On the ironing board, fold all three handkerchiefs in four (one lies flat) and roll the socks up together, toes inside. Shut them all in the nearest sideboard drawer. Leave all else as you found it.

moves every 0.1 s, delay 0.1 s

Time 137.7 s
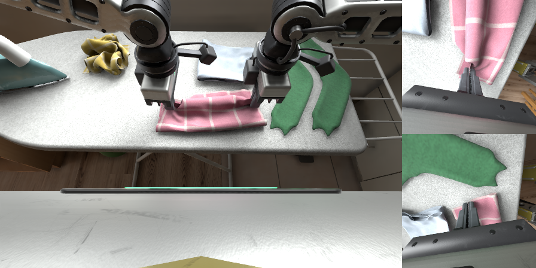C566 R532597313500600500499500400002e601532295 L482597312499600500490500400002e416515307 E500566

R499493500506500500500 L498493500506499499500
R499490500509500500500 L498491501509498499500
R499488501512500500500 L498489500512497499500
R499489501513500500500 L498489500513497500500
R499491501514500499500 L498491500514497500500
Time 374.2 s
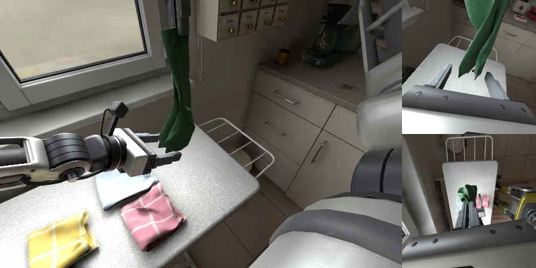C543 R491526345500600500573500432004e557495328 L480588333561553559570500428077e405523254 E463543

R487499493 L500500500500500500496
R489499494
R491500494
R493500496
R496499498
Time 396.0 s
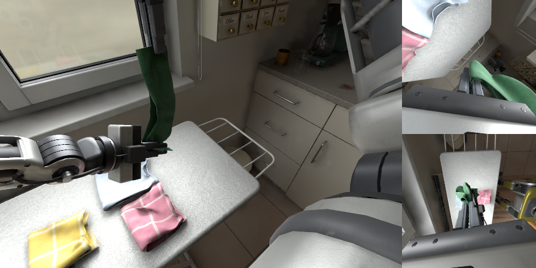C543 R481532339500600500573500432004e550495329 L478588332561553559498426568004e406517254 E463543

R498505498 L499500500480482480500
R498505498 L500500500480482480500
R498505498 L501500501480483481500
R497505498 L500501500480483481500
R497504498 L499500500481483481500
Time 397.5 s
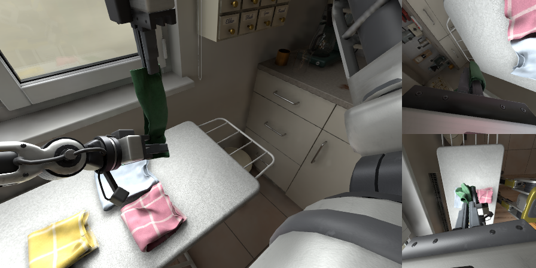C543 R477540336500600500573500432004e548497331 L478588332560553559424561522004e404521253 E463543

R497505498 L500500500481483481500
R498504498 L500500500481483480500
R498504498 L500500500480483480500
R498505498 L500500500480483480500
R497505498 L500500500480483480500
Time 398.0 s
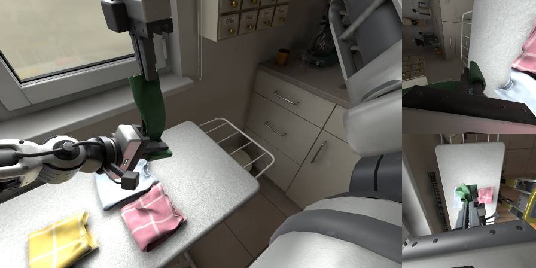C543 R476542335500600500573500431004e547498331 L478588332561553559452584475004e404521253 E463543

R497505498 L500501500480483481500
R498505498 L500501500480483481500
R498505499 L500500500480483480500
R498504499 L500500500481483481500
R498504498 L500500500482484483500
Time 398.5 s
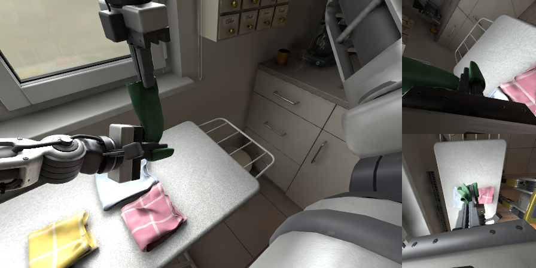C543 R474545334500600500573500432004e546498331 L478588332561553559497576435004e404521253 E463543

R498504498 L500500499484486485500
R498503499 L500500500487489487500
R499502499 L500500500491492490500
L500500500494495494500
R500501500 L500500500496497497500
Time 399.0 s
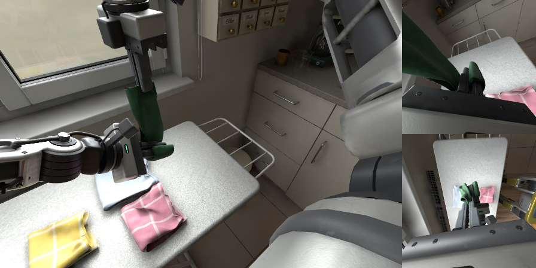C543 R473547333500600500573501432004e546499332 L478588332561553559531552421004e404521253 E463543

R500500500
hold
hold
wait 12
L500500500500499499500
R501501501499501500500 L500500500499499498500
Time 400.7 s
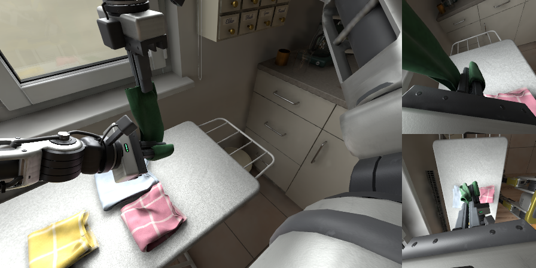C543 R473547333500600500573500432004e546499332 L478588332561553559534549420004e404521253 E463543

R502501502498501501500 L500500500497498497500
R503502503497500502500 L500501500496497497500
R503502503497500503500 L501500500496496497500
R503502503498500503500 L500500500496496496500
R503502503498500503500 L500500500496497496500
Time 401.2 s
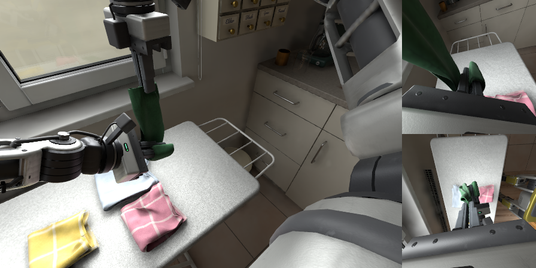C543 R475548334497600497573500431004e548501332 L478588332561553559540543419004e404521253 E463543

R503502503498500503500 L500500500496497496500
R503502503497500503500 L500500500496496496500
R503502503497500503500 L500500500496496496500
R503502503497500502500 L500500500496497496500
R503502503497500502500 L500500500496497496500
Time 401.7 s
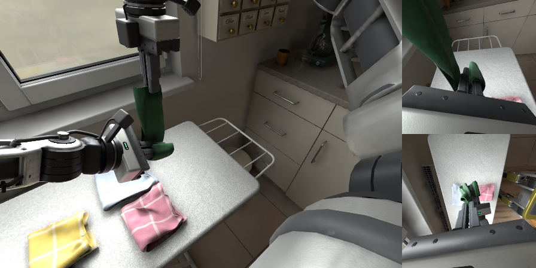C543 R476549336492599492573501431004e552504333 L478588332561553559548534419004e404521253 E463543

R502503503498500503500 L500500500496496496500
R502503503498501503500 L500500500496496496500
R503503502497500503500 L500500500496496495500
R503503502497500503500 L500500500496496495500
R503503503497500503500 L500500500496496496500
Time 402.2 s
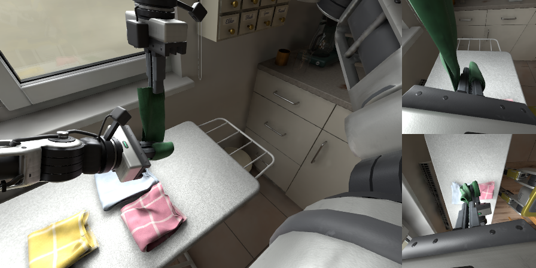C543 R478551337487598487573501431004e556506334 L478588332561553559556524421004e404521253 E463543

R503502503497500503500 L500501500496497496500
R503502503497500503500 L500501500496497496500
R503503503497501503500 L500500500495496496500
R502503503498500503500 L500500500495496496500
R503503503498500503500 L500500500496496496500
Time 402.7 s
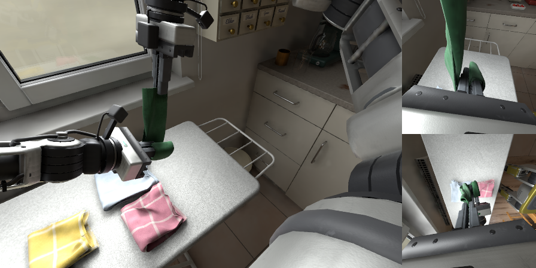C543 R479552339481597482572501431004e559509334 L478588332561553559563514423004e404521253 E463543

R502503502497500503500 L500500500496496496500
R502503502497500503500 L500500500496496496500
R503503503497500502500 L500500500496497496500
R503503503497500502500 L500500500496497495500
R502503502497500503500 L500500500496496495500
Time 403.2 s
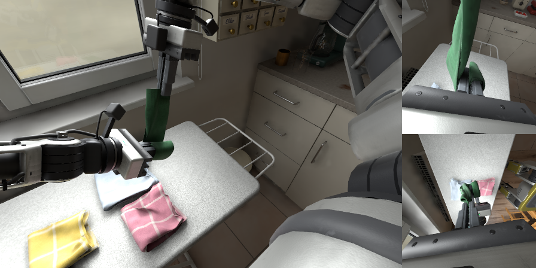C543 R481554340477594477573501431004e562512334 L478588332560553559568504427004e404521253 E463543

R502504502498501503500 L500500500496496496500
R503504503498501503500 L500500499495496496500
R503503503497500503500 L500500500495496496500
R502503502497500503500 L500500500496496496500
R502504502497500503500 L500500500496496496500
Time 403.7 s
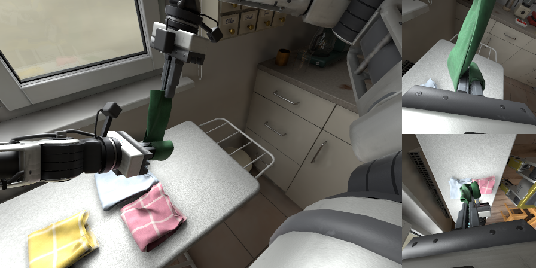C543 R482556341471592473572502431004e565515334 L478588332560554559573492432004e404520253 E463543

R502504502497500503500 L500500500496497495500
R502503502497500503500 L500500500496497495500
R502503502497500503500 L500501500495496496500
R502504502497500503500 L500500500495496496500
R502504502497500503500 L500500500496496496500
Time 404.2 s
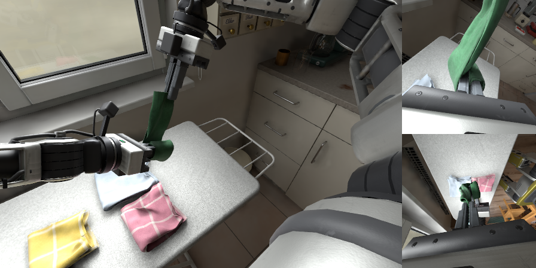C543 R483558342467588467572502431004e568518333 L478588332561553559576481438004e404521253 E463543

R502504502497500503500 L499500500496496496500
R501503502498500503500 L500500500496496496500
R501502501e502499499 L500500500497498497500
R501501500499500501500e501497499 L500500500499499498500
hold
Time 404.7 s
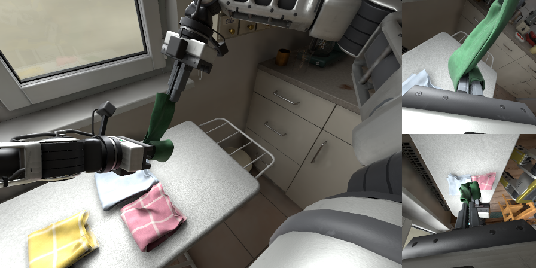C543 R484560343462585464572503431004e570519333 L478588332561554559578472445004e404520253 E463543

hold
hold
hold
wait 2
L500500500497498498500
L500500500495495495500
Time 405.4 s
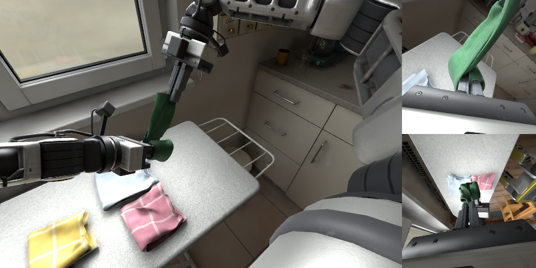C543 R484560343462585463572502431004e570519333 L478588332561553559579471445004e404521253 E463543

L500500500493494493500
L500500499493494493500
R500500500 L500500500493494493500
L500500500493493493500
L500500500493494493500
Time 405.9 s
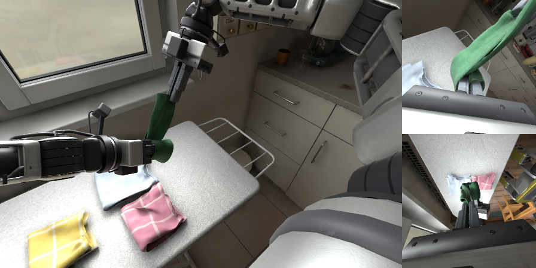C543 R484560343462585463572502431004e570519333 L478588332561553559579456459004e404520253 E463543

L500500500493494493500
R500500500 L500500500493494493500
L500501500493493493500
L499501500493493493500
R500500501 L499500500493494492500
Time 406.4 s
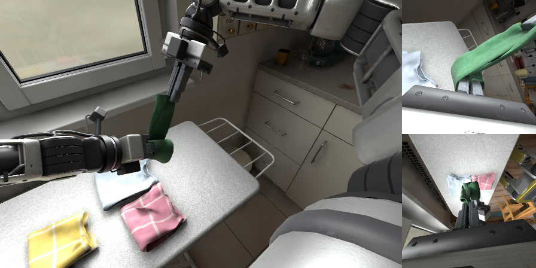C543 R484560343462585463572502431004e570519333 L478588332560554559577441475004e404520253 E463543

L499500500493494492500
R500500500 L500500500493494493500
L500501499492494493500
L500501499492494493500
L500500500493493493500
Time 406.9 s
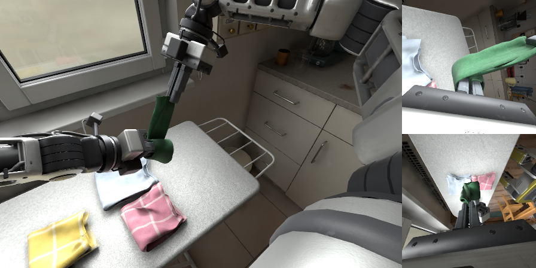C543 R484561343462585463572502431004e570519333 L478588332561554559570429492004e405520253 E463543

L500500500493493493500
L499501499493494493500
L499501500493494493500
L499501500493493493500
L499501500493493492500
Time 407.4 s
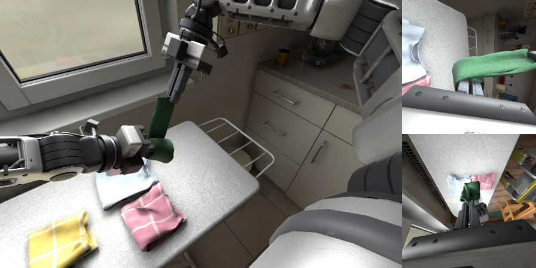C543 R484561343462585463572502431004e570519333 L478588332561554559561421509004e405519253 E463543

R500500500 L499501499493494492500
L499501500493494493500
L500501500495495495500
R500500500 L500500500502502502500
hold
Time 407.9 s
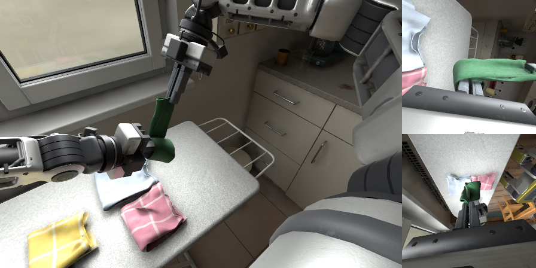C543 R483561343462585463572502431004e570519333 L478588332561553559551417523004e404520253 E463543

hold
hold
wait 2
R502499500
R503499499501501501500
R505500497502502502500 L500500499500499499500
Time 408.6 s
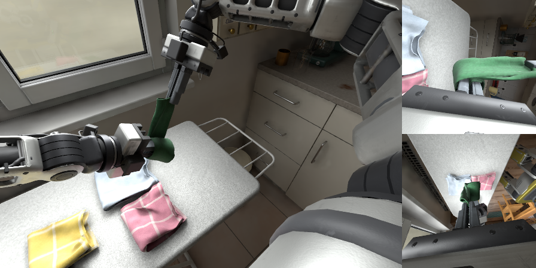C543 R484561342462585463572502431004e570519333 L478587332561553559554418518004e405519253 E463543

R508501493502502502500 L500500499499499499500
R510503490503502503500 L499501500498499498500
R511504488503503504500 L499500501498498498500
R511506486504504504500
R510508486504504504500 L499500500498498498500
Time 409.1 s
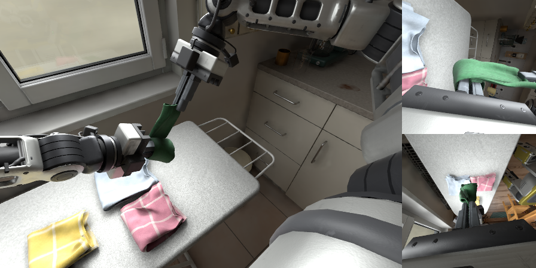C543 R488563337456584470568510428004e578522329 L478587332561553559552417521004e405519253 E463543

R509509486504504504500 L499500500498498498500
R508510487504504504500 L500500500498498498500
R507511487504504504500 L500500500498498498500
R506512487504503504500 L499500500498498498500
R505513488505503504500 L499500500498499498500
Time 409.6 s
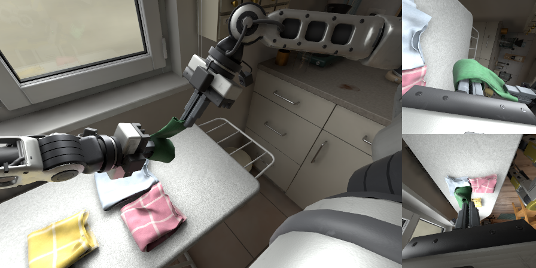C543 R492568330447583480562521424004e589526322 L478588332561553559549416526004e405520253 E463543

R504513489505504504500 L499500500498499498500
R503513489504504505500 L500500500498498498500
R501514490504504504500 L499500500498498498500
R499514491504504504500 L499500500499498498500
R499514492504504504500 L499499501499498498500
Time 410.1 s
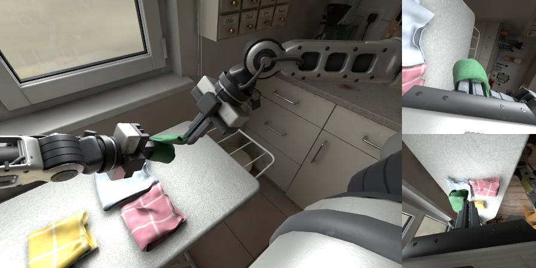C543 R493575325440579492554533422004e597530316 L478588332561553558546416529004e406518254 E463543

R498514494504503504500 L499499501498498498500
R497515495504503504500 L499499501498498498500
R497514496504504504500 L500500501498498497500
R496514497504504504500 L499499500498498497500
R496513498504504503500 L499498501498498498500
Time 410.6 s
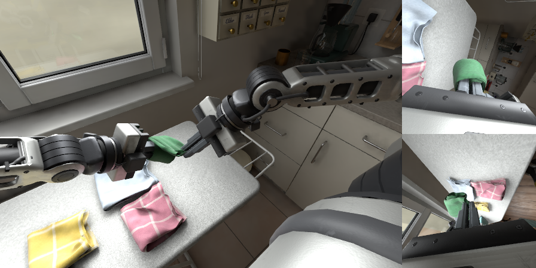C543 R491582322433574502545543422004e599532313 L478588332561553559541415534004e405519253 E463543

R495512498504503503500 L500498501499498498500
R496510498503503502500 L500498501499499498500
R497508499502502502500
R499505500 L500498501500499499500
R499504499501501500500
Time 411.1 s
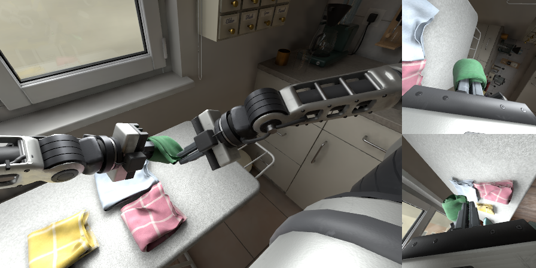C543 R488587322429569510538551423004e598532314 L478588332561553558539415536004e406518254 E463543

R499503499 L498498501
hold
hold
hold
R499504500
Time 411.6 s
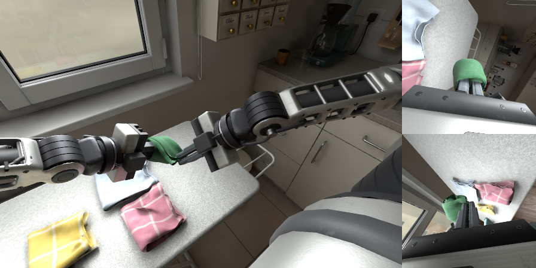C543 R488587322429569512537552423004e598533315 L478588332561553559539415536004e405520253 E463543

R497506500
R495509500499499499500
R493511500499499499510
R495510500499499498503
R497507500
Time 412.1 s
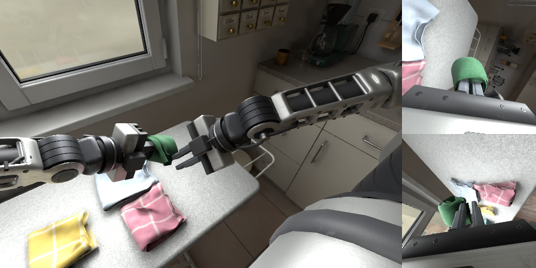C543 R486590322429569511538551423014e595533318 L478588332561553559539415536004e405520253 E463543

R499503500500500499510
R501500500500500500519
R502499499
R503498499500500499507
R505496500499499498500
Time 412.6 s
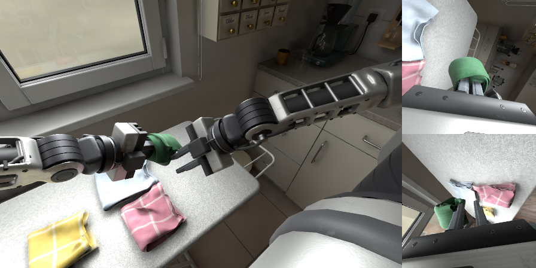C543 R486591321429570510539550423030e594533319 L478588332561553559538415536004e405519253 E463543

R507492501497498498506
R509489502497497497500
R511487502497497497507
R511486503497497497500
R510487504497497497509
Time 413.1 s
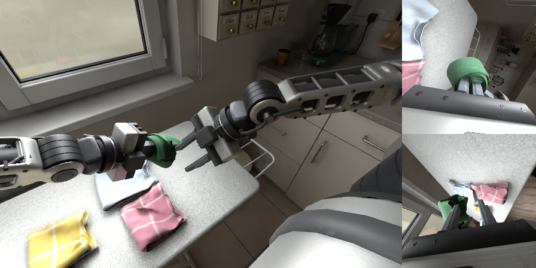C543 R490586322433574503545544422043e598532315 L478588332561553559538415536004e405519253 E463543

R507489506496497496500
R504491507494496495510
R501492509494494494500
R499492512494494494509
R497493514493495493500
